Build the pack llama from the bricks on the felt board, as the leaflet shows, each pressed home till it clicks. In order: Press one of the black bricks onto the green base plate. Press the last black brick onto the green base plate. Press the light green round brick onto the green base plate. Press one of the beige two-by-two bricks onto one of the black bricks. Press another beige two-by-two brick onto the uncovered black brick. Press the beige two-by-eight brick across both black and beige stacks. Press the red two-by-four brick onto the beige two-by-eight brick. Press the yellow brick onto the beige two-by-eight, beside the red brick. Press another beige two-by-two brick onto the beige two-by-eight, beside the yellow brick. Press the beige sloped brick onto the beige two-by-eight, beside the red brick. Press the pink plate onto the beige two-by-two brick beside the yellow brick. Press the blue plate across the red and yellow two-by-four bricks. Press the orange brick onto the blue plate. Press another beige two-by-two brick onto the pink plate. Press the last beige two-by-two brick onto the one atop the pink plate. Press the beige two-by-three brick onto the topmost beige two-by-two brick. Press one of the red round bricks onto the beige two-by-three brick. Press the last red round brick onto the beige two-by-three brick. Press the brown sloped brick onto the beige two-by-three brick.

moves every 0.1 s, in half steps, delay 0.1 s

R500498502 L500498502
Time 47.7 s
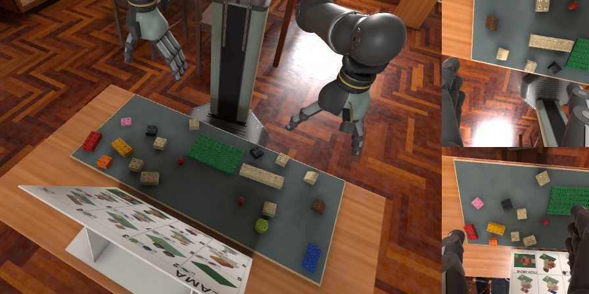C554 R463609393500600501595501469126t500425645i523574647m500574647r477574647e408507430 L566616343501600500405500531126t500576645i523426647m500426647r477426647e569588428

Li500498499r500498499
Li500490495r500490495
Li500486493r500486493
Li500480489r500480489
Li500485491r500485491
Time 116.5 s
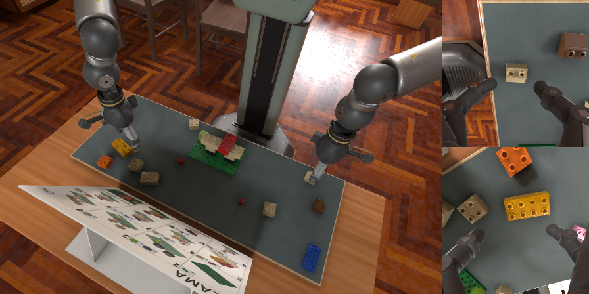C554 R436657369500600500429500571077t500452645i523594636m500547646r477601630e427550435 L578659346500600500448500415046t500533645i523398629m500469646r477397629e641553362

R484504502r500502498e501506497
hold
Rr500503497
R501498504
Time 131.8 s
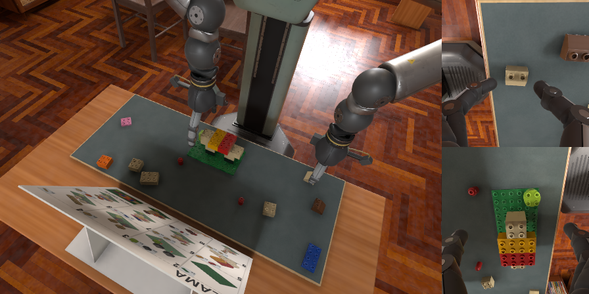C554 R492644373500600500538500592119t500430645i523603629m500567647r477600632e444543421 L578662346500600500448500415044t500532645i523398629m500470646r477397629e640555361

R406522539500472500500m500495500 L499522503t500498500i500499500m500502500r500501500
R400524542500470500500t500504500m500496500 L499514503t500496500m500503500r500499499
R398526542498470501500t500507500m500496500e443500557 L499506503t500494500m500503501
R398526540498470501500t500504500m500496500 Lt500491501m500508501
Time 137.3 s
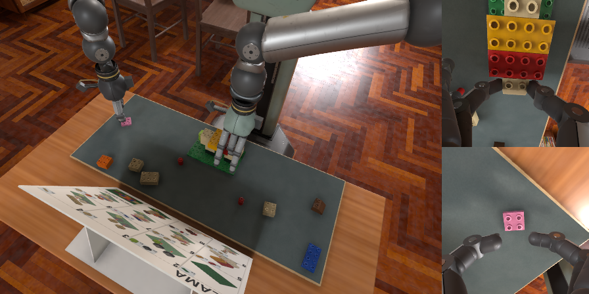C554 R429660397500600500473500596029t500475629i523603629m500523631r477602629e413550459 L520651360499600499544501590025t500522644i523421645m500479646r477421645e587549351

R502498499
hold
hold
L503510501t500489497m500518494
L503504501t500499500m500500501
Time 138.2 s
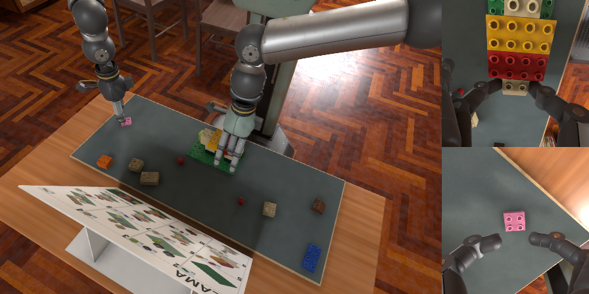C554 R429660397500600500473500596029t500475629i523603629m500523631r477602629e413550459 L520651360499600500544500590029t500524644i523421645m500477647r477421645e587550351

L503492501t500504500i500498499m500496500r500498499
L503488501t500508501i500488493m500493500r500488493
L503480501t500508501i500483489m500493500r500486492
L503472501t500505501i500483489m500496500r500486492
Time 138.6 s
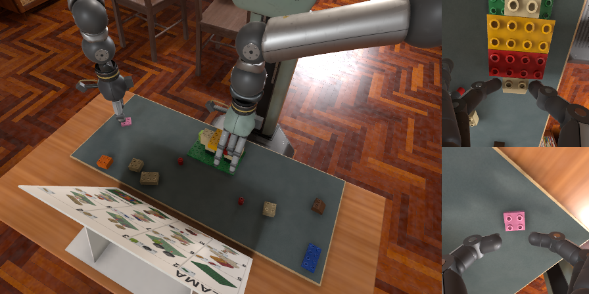C554 R429660397500600500473500596029t500475629i523603629m500523631r477602629e413550459 L520650360499600500544501590035t500527644i523418643m500474646r477419643e588549351

L503470501i500488491m500499500r500489492
L501472502i500493494r500490492
L501478502i500497497
L503482501i500498498r500495496
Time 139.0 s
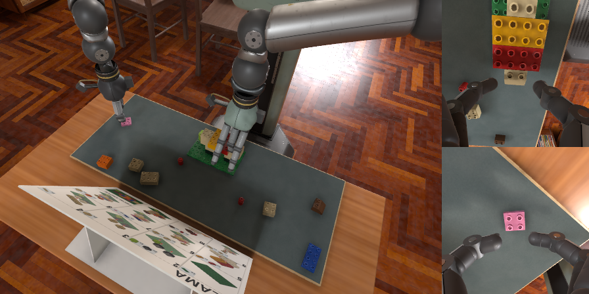C554 R429660397500600500473500596029t500475629i523603629m500523631r477602629e413550459 L520644360499600500544501590044t500532645i523402633m500470646r477401632e589546352

L503490501
hold
Li500498498
hold
Li500496496
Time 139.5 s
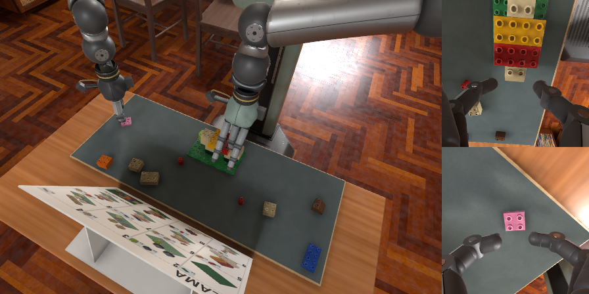C554 R429660397500600500473500596029t500475629i523603629m500523631r477602629e413550459 L520642360499600500544500590044t500532645i523404635m500470646r477398629e589545352

Lt500506502m500494502
Lt500521504m500480504
Lt500536502i500496496m500467502
Lt500535499i500496497m500467499
Lt500527496m500474496
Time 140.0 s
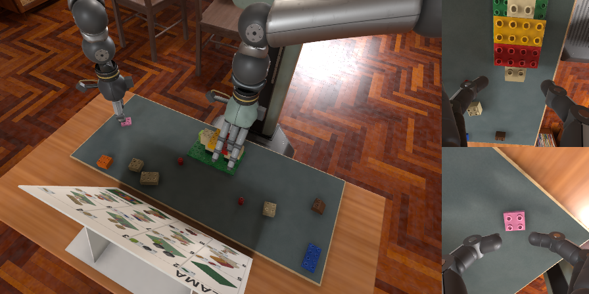C554 R429660397500600500473500596029t500475629i523603629m500523631r477602629e413550459 L520642360499600500544501590092t500555649i523404635m500445650r477398629e589545352

hold
Lt500508497i500496496
Li500496496
R503500501 Lt500500499i500497497m500501500
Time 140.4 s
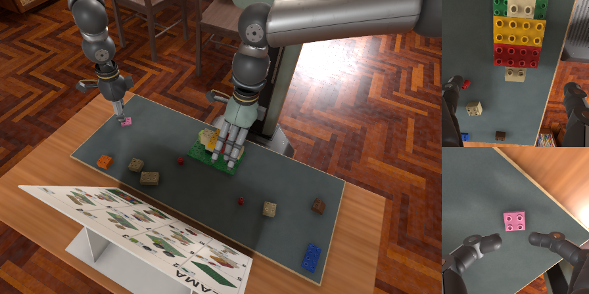C554 R429660397500600500473500596029t500475629i523603629m500523631r477602629e413550459 L520642360499600500544501590126t500574646i523401632m500426647r477398629e589545352

R503506501 L509500490500506500500t500499500m500503501
R503514501 L517504478500514500500t500495502i500498498m500509503r500503502
R503522503 L529510459500526500500t500498500i500496497m500502500r500499500e525496499
R504528500t500502500m500498500 L540514443500538500500t500496500m500502499e530498499
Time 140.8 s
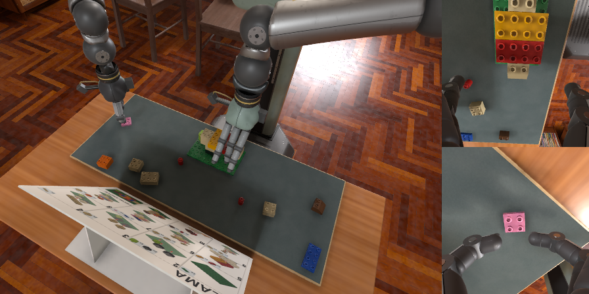C554 R429662397500600500473500596029t500475629i523603629m500523631r477602629e413551458 L522642357499600500549500587126t500573645i523401633m500429648r477398630e591545352

R503530501t500502499i500499501m500497499 L548516432500548500500m500500498e536498499
R503526501t500501500i500499500m500499500 L552518426500552500500t500497499m500502499e536500499
R503520501498502501500t500504500i500500499m500496500 L553518423498552501500t500497499m500504499e532500500
R501512502t500507500i500501499m500495500 L553518423498554501500t500496500m500504500
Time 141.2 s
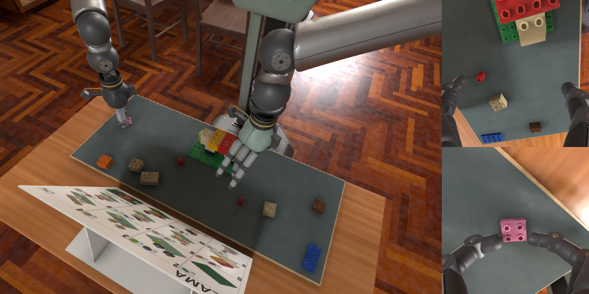C554 R429668397500600500473500596026t500477629i523602630m500521630r477602629e413554456 L531646343499600501574500567118t500569646i523398630m500433647r477397629e598544351

R501504504t500504500 L553518423499554498500t500497500m500505500
Rt500503500m500495500 L552520424499554498500t500496500m500505500
Rt500503500m500496500 L550520426498554501500t500493500m500505500
Rt500499499i500499501m500498499 L552518424498554501500t500491500m500505500e512520497
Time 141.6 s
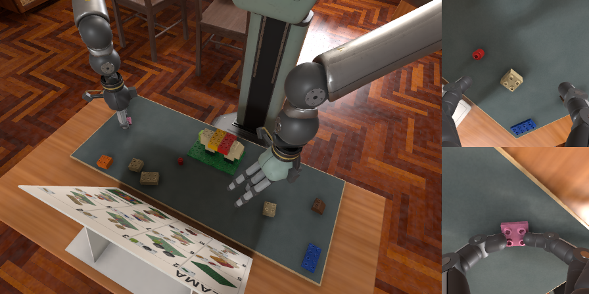C554 R429670397500600500474500596017t500481629i523603629m500516631r477602629e413555457 L544651324500600501596500528107t500564645i523398629m500439647r477397629e604545351

Rt500502497i500496504m500494496r500497503 L552518424497554499500t500491500m500505500e505528496
R500496500t500505496i500494505m500490494r500494505 L552520424497554499500t500493500m500505500e500532496
R501486502i500494505r500494505 L550518426498552501500t500494500m500505500e494532496
R506472500t500508497i500494505m500489495r500494505 L550518426500552500500t500494499m500505500e485532495
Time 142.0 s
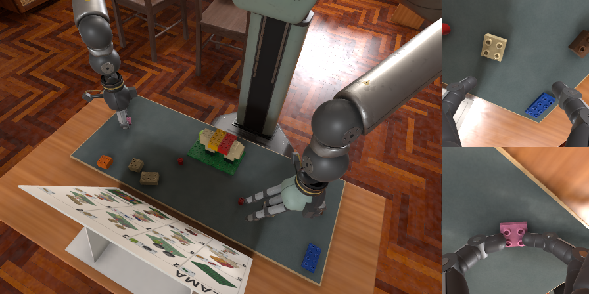C554 R429670397500600500474500596017t500480629i523599633m500515630r477599633e413554457 L554656307500600500599500489092t500555645i523398629m500445647r477397629e606551351

R525454492500506500500t500508496i500494505r500494505 L549516429497552499500t500494499m500505500e477532496
R547442484500512500500i500494505r500493505 L544516437497546499500t500494500m500505500e467528498
R570446477502520499500i500494504 L533510453497534499500t500494499m500505500e471528498
R586454468502528499500 L521506470498520501500t500494496m500505500e478524500
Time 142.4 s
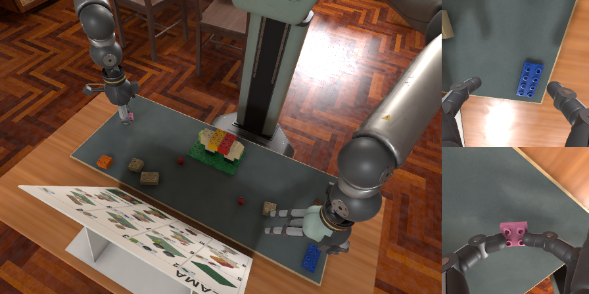C554 R434661395500600499478501598017t500481629i523593637m500515631r477593638e414551456 L563659294500600500591500459081t500549645i523398629m500450647r477397629e603556350

R596466466500530500500i500497502r500496503 L512504487500508500500t500494494m500505499e482518498
R596468464499530498500i500496502r500495503 Lt500494493m500506496e487508499
R594468467499528498500r500496502e540492439 Lt500495493m500505495
R592466466500528500500i500497502r500499500e547490434 Lt500496494m500505493
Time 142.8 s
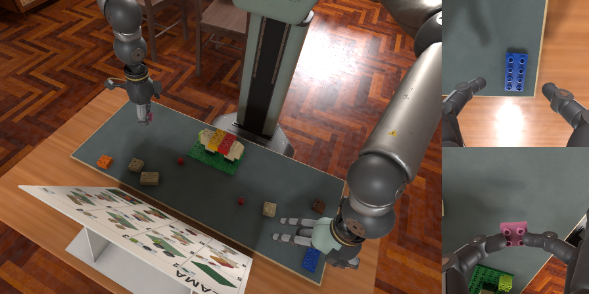C554 R456652387500600500502500600017t500481629i523587641m500515631r477586642e422548442 L566660290500600500587500450065t500541639i523398629m500458644r477397629e601558350

R596470466500530500500i500496502r500499501e550494435 L500498504m500505493
R594478467501530497500r500497502e555498437 Lt500498497m500505493
R596480464499530498500i500498501r500497501e567486435 Lm500505493
R596484464500528500500i500498501r500502499e572480437 Lt500498497m500504494
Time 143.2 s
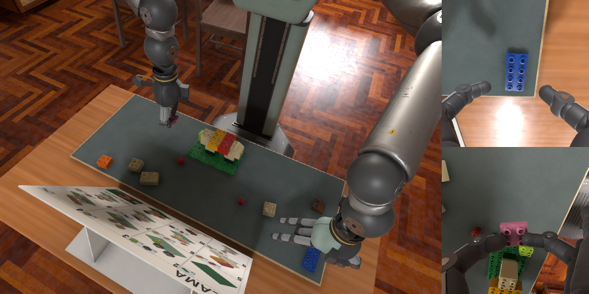C554 R477647379500600500524500597017t500481629i523582643m500515631r477584643e434545428 L566660290500600500587500450054t500536633i523398629m500465636r477397629e600558350

R591488468500526500500i500498501r500501499e572494442 Lt500495496m500504496
R581494472499524498500r500499500e563510452 Lt500492497m500504498
R560498478499518498500r500500499e547508466 Lt500492498m500504499
R536498488499510498500i500499500r500498501e531506479 Lt500494500m500505500
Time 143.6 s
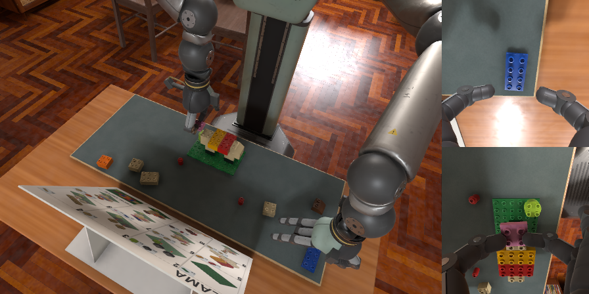C554 R496645372500600500541500591017t500481629i523581644m500515631r477583643e447545418 L566660290500600500587500450043t500531629i523398629m500470631r477397629e600558350

R516498496r500496502 Lt500500501m500505500
Ri500498500 Lt500498500
Li500501500m500502499r500501501
Lt500499500i500500499m500501500
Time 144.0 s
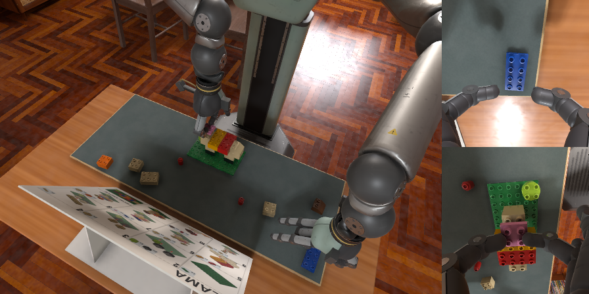C554 R499645370500600500544500590017t500481629i523579644m500515631r477580644e449545417 L566660290500600500587500450034t500527629i523398629m500475630r477397629e600558350

Li500499500m500502500
R499498503500502500500 Lt500498499i500501502m500506498r500503503
Lt500499500i500499500m500500501r500499500
L500498504m500498501
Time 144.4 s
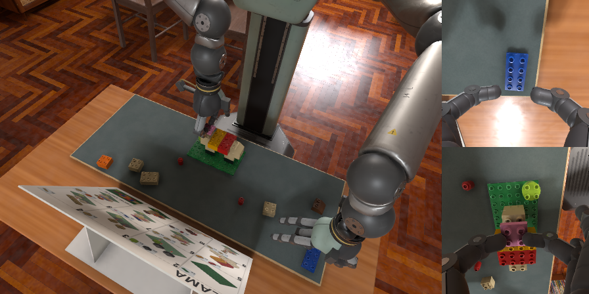C554 R499645370500600500544500590017t500481629i523578644m500515631r477579645e449545417 L566660290500600500587500450031t500526629i523398629m500477630r477398630e600558350

Lm500497501
L500496504
L500496504
hold
R499502503
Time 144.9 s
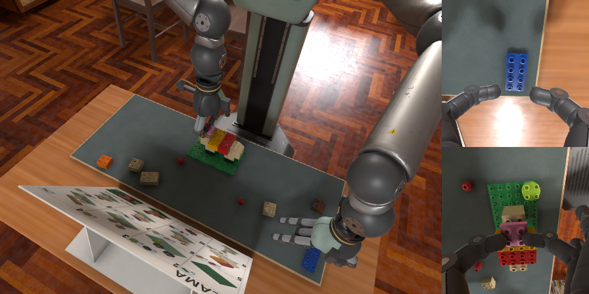C554 R499645370500600500545500589017t500481629i523578644m500515631r477579645e449545417 L566660290500600500587500450032t500526629i523397629m500476630r477398630e601558350

R499510503500498500500
R499514503 Lt500499500m500501500
R501512502
R501510502
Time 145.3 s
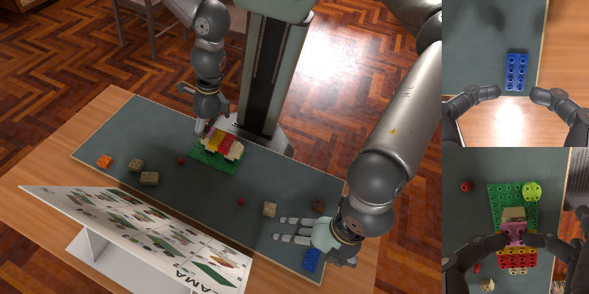C554 R499647370500600500544500590017t500481629i523578644m500515631r477579645e449546417 L566660290500600500587500450032t500525629i523397629m500476630r477398630e601558350

R499510503
R499510503
R497512503
R499518503
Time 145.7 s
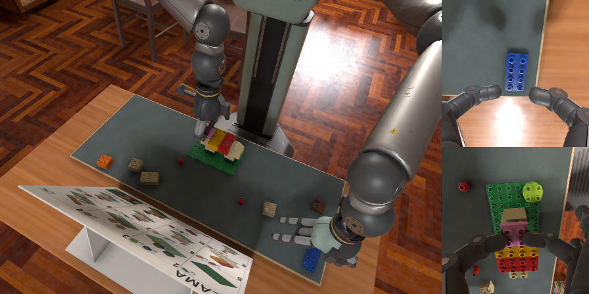C554 R499649370500600500544500590017t500481629i523578644m500516630r477579645e449548416 L566660290500600500587500450030t500525629i523397629m500477630r477398630e601558350

R499522503
R499522503
hold
R498520505
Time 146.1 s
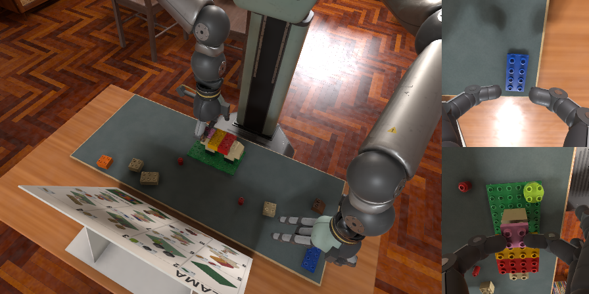C554 R499649370500600500544500590018t500481627i523578644m500517628r477579645e449548416 L566660290500600500587500450030t500525629i523397629m500477630r477398630e600558350

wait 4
L498498501
hold
L498498501
hold
hold
R500512504
R500504504
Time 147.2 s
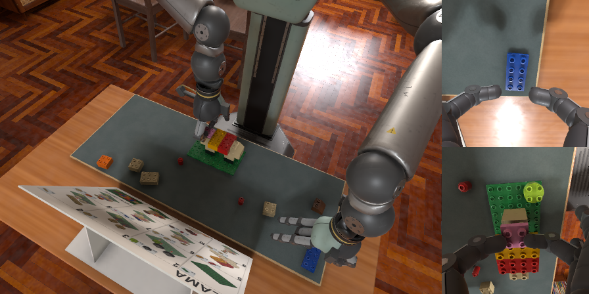C554 R499649370500600500544500590018t500481627i523578644m500517628r477579645e449548416 L566660290500600500587500450030t500525629i523397629m500477630r477398630e600558350

R500496504
R498490505
hold
R499494503
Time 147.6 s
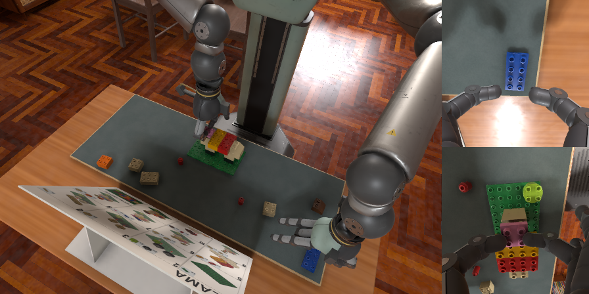C554 R499648370500600500544500590017t500481629i523578644m500516631r477579645e449547417 L566660290500600500587500450030t500525629i523397629m500477630r477398630e600558350

Ri500499501m500488493r500498500
hold
hold
hold
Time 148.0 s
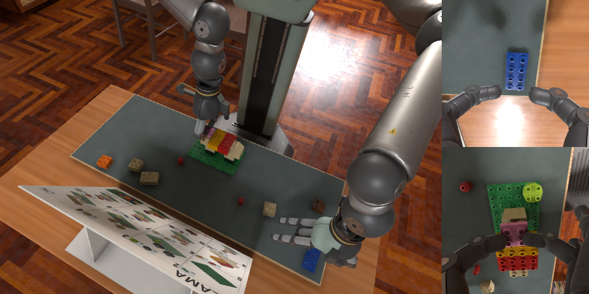C554 R499648370500600500544500590017t500481629i523577645m500516631r477577645e449547417 L566660290500600500587500450030t500525629i523397629m500477630r477398630e600558350

hold
R498500505
hold
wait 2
R499500503501500497500
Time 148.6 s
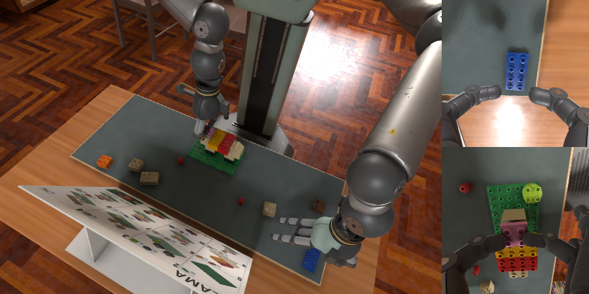C554 R498648370500600500544500590017t500481629i523577645m500516631r477577645e449547417 L566660290500600500587500450030t500525629i523397629m500477630r477398630e600558350

R497502503502500495500
R497506503
R499508503
R499512503
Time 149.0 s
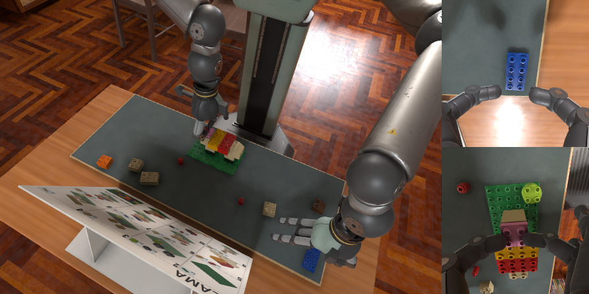C554 R498649370503600501544498590017t500481628i523577645m500516630r477577645e448548417 L566660290500600500587500450030t500525629i523397629m500477630r477398630e600558350

R499518503
R500522504
R500518504
R500518504
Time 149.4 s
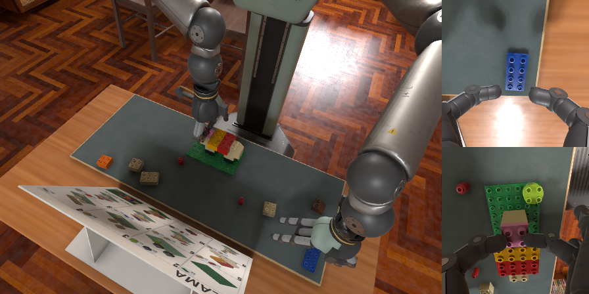C554 R498650370502600501544498590018t500481627i523577645m500517629r477577645e448549417 L566660290500600500587500450030t500525629i523397629m500477630r477398630e600558350

hold
hold
R500510504t500503499m500493498
R500504504t500500501m500499500
R500502504t500499500m500501500
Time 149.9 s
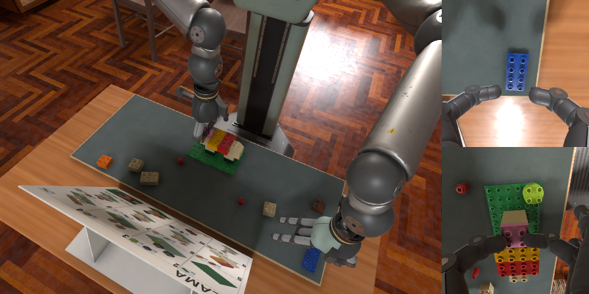C554 R498650370502600501544498590018t500481627i523577645m500517629r477577645e448549417 L566660290500600500587500450030t500525629i523397629m500477630r477398630e600558350

R500500504
Rt500498500m500502500
R500498504t500498501i500502499r500502499
R500494504t500497501i500503499m500503501r500503499
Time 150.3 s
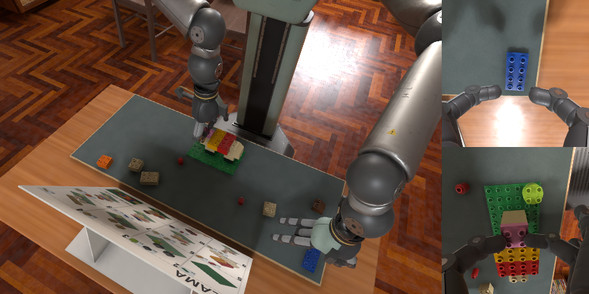C554 R498650370502600501544498590019t500480627i523577645m500517629r477577645e448549417 L566660290500600500587500450030t500525629i523397629m500477630r477398630e600558350

R499488503t500497501
R499480503i500510495r500510495
R499472503t500499501i500514492m500501501r500513492
R499470503i500517489m500501501r500514492
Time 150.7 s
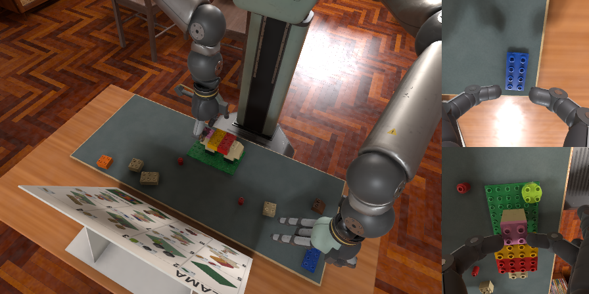C554 R498647371502600501544498590025t500478628i523584642m500520629r477584642e447547418 L566660290500600500587500450030t500525629i523397629m500477630r477398630e600558350

R499470503m500501501r500511492
R499476503i500509493r500509494
R499484503i500506495r500507494
R501492502r500505496
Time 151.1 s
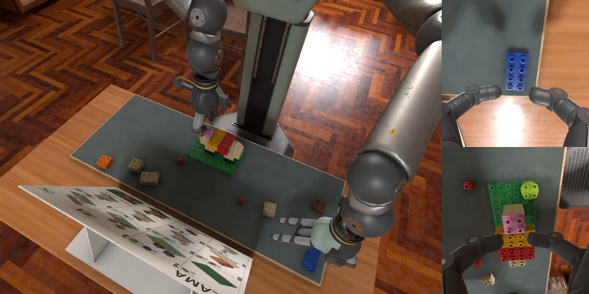C554 R498642371503600501544498590026t500477628i523600632m500521630r477599632e447544418 L566660290500600500587500450030t500525629i523397629m500477630r477398630e600558350

R501496502
Ri500501499
Rr500504496
Rt500499501m500501500
Rt500494507m500507506
Rt500479516i500502498m500523515
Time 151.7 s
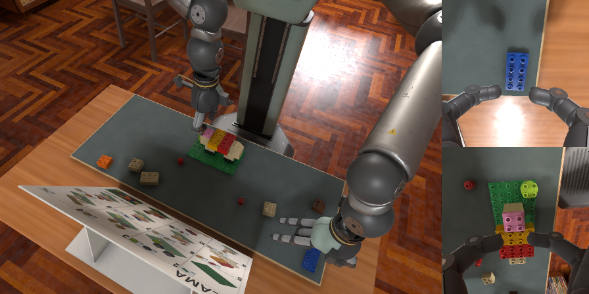C554 R498641370502600501544498590027t500477629i523601631m500521631r477600632e447544418 L566660290500600500587500450030t500525629i523397629m500477630r477398630e600558350

Rt500460517m500540516r500503497
Rt500458510m500544509r500503498
hold
Rt500484499m500515498
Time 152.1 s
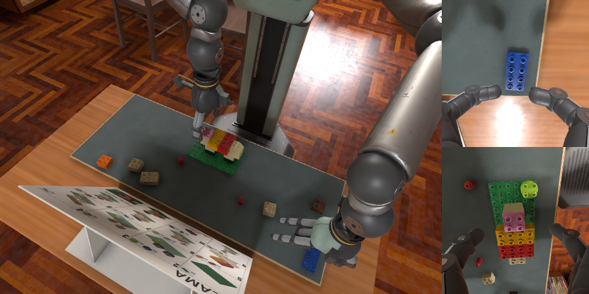C554 R498641370502600501544498590109t500438647i523601631m500565648r477601631e447544418 L566660290500600500587500450030t500525629i523397629m500477630r477398630e600558350

Rt500490498
hold
R497498503t500502499i500502498m500498500
R485496500m500495500 L499506503
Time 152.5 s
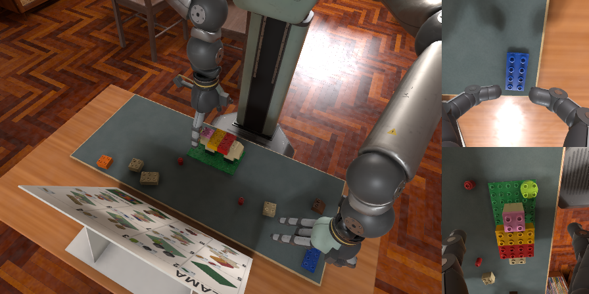C554 R498641370503600501544498590126t500426645i523601631m500574646r477602629e447544418 L566660290500600500587500450030t500525629i523397629m500477630r477398630e600558350

R469494497500498500500t500503501i500501499m500494502r500499501 L499514503
R441490491t500500499i500502498m500499500r500501500 L499524503
R417486485500498500500t500503500m500498500e473484524 L499530503t500499500m500502500
R401482483500496500500m500497499 L500532504m500502499r500499499
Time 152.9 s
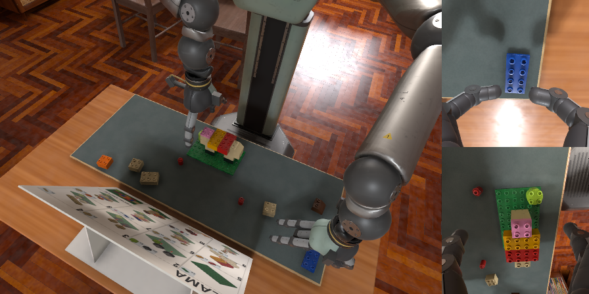C554 R491640369502600501543498590121t500429646i523600631m500569647r477603629e444543421 L566663290500600500587500450030t500525629i523397629m500477630r477398630e599560350

R395480484499496503500t500505500m500495500 L501526504t500497499i500503502m500505498r500501501
R392480482499496503500 L501518504t500498500i500501500m500502500r500499499
R392482482t500504500m500495500 L499510503t500495500i500499499m500504501
R392482482498496501500t500506500 Lt500492500m500503501
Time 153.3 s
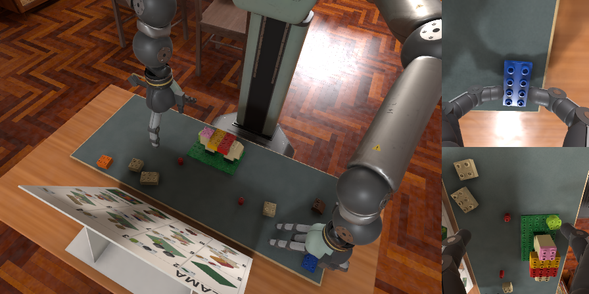C554 R467636364502600501540498592111t500435645i523600631m500564647r477602630e436539428 L566670290500600500587500450025t500523629i523399630m500480630r477399631e597564350

R394482482t500509500m500495500 Lt500496500m500504501
R394480482499496503500t500509499m500496499 Lt500497500m500505500
R394484482499496503500t500507499m500495499 L501498504t500502500m500501500
R396496481t500506500m500496500 L501498504t500499498i500502502m500504497r500499499
